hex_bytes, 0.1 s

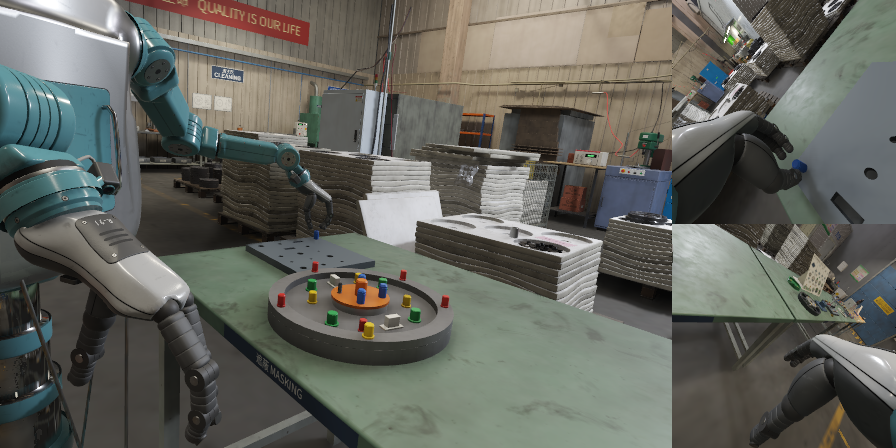R -131 205 289, 0 100 0, 94 0 -34, 96, tips 15 -12 123, 21 106 124, 4 106 125. L -33 280 1249, 0 100 0, -90 -1 -44, 25, tips 15 -27 124, 24 -67 125, 7 -66 125. Base. Camera 342, 2 21 98, 100 -9 0

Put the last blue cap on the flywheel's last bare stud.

800800800800800800000800800800800800800800800800803803802800800800BE2800800800800800800800800800800800800
